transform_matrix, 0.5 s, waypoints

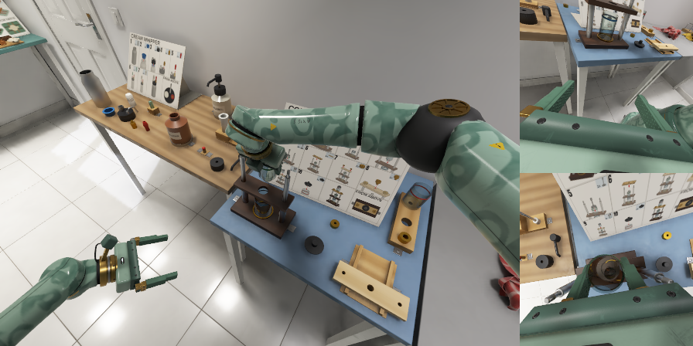R 549 -5 216, 38 -20 -90, -48 -88 0, 51. L 349 267 56, 44 -79 -42, -86 -50 5, 110. Base. Head 2 48. Camera 123 4 660, 67 2 -74, 4 -100 0
right matrix: 0.793 -0.478 0.377 0.549 -0.434 -0.878 -0.202 -0.005 0.427 -0.004 -0.904 0.216; gripper: 0.051
left matrix: 0.249 -0.865 0.437 0.349 -0.347 -0.500 -0.793 0.267 0.904 0.046 -0.425 0.056; gripper: 0.110
base: 0.000 0.000 0.000
head: 0.037 0.837

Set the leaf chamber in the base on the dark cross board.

right matrix: 0.784 -0.504 0.363 0.534 -0.459 -0.864 -0.207 0.010 0.418 -0.004 -0.909 0.201; gripper: 0.041
left matrix: 0.248 -0.865 0.437 0.349 -0.347 -0.500 -0.793 0.266 0.904 0.046 -0.424 0.056
head: 0.035 0.836
